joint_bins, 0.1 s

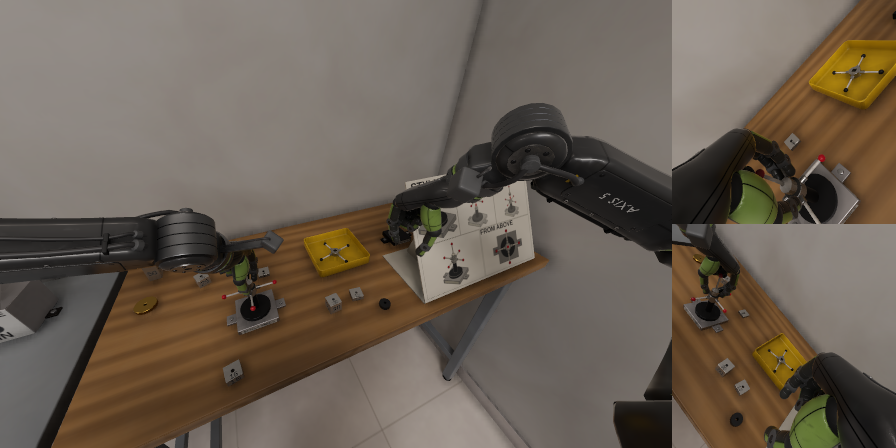R joints 109 73 -75 125 -84 81 -151, 389 -242 1079, 0 -1 -100, 89 45 0, 20, tips 15 22 124, 15 72 126, 6 43 74, -10 40 66, -21 39 59. L joints 118 31 -114 115 71 -63 83, 481 66 964, 0 -1 -100, -99 14 0, 21, tips 15 -29 124, 24 -65 125, 6 -65 125, -10 -40 64, -22 -40 58. Torso joints 354. Base. Camera 107 -25 1342, 80 -22 -56, -27 -96 0

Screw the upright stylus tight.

128 128 128 128 128 128 128 54 128 128 128 128 128 128 128 128 128 128 128 128 128 128 128 129 113 128 118 139 105 165 56 128 128 128 128 128 128 128 128 128 128 128 128 128 128 128 128 128 128 128
